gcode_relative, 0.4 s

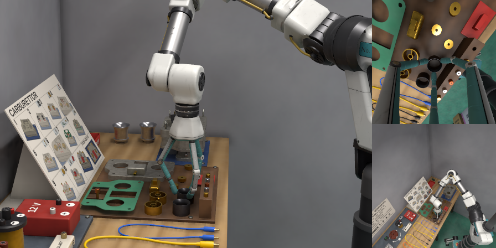R 370 -319 32, 0 0 -100, -81 59 0, 38, tips 0 -24 199, 23 13 199, -23 13 199. Base. Camera 1109 966 644, -48 -83 -28, -87 49 2

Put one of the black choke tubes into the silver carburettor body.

G91 G1 X-12.8 Y-21.6 Z22.1 A0.0 B0.0 C0.0 S23.5
M100 (thumb) 0.0 1.2 -0.3
M100 (index) -1.2 -0.7 -0.6
M100 (middle) 1.4 -0.4 -0.7
